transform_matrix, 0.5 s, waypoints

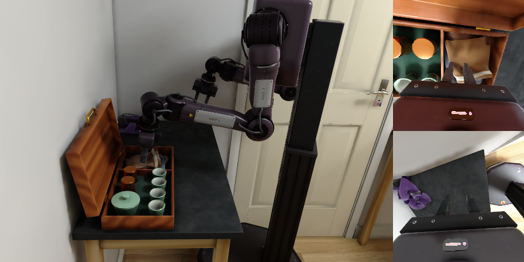R 361 -168 118, 24 4 -97, -95 -17 -25, 37. L 416 302 71, 18 -8 -98, 36 -92 14, 23. Base. Camera -9 1132 600, 25 -87 -41, -95 -30 6
right matrix: 0.173 -0.954 0.244 0.361 -0.985 -0.167 0.044 -0.168 -0.001 -0.248 -0.969 0.118; gripper: 0.037
left matrix: 0.915 0.360 0.183 0.416 0.379 -0.922 -0.080 0.302 0.140 0.142 -0.980 0.071; gripper: 0.023
base: 0.000 0.000 0.000

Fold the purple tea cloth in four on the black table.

right matrix: 0.173 -0.953 0.247 0.361 -0.985 -0.167 0.044 -0.168 0.000 -0.251 -0.968 0.118
left matrix: 0.933 0.276 0.231 0.420 0.295 -0.954 -0.051 0.290 0.206 0.116 -0.972 0.085; gripper: 0.026
base: 0.000 0.000 -0.001
